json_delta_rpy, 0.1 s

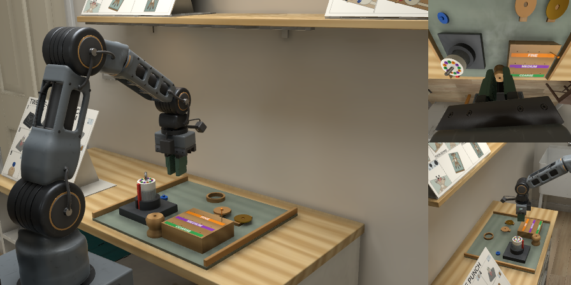R 475 16 1013, 1 0 -100, 11 -99 0, 16. Camera -499 -845 1464, 77 58 -28, 59 -80 -3

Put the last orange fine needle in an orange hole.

{"arm": {"position": {"x": -3.4, "y": -22.6, "z": -6.0}, "rotation": {"roll": -0.1, "pitch": -0.1, "yaw": -1.5}}}
